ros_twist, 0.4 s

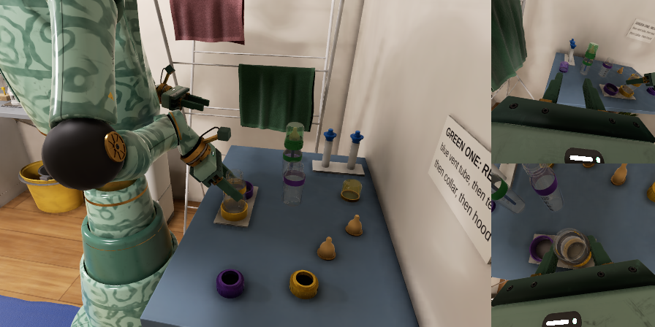R 268 -273 80, 63 -20 -75, -30 -95 1, 54. L 306 100 172, 76 -63 -16, -63 -77 0, 40. Base. Camera 24 -865 502, 36 80 -48, 91 -41 2

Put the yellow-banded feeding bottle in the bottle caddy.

right_twist: {linear: {x: 0.000, y: 0.000, z: 0.000}, angular: {x: 0.00, y: 0.00, z: 0.00}}
right_gripper: {position: 0.068}
left_twist: {linear: {x: 0.000, y: 0.000, z: 0.000}, angular: {x: 0.00, y: 0.00, z: 0.00}}
left_gripper: {position: 0.040}
cmd_vel: {linear: {x: 0.000, y: 0.000}, angular: {z: 0.000}}
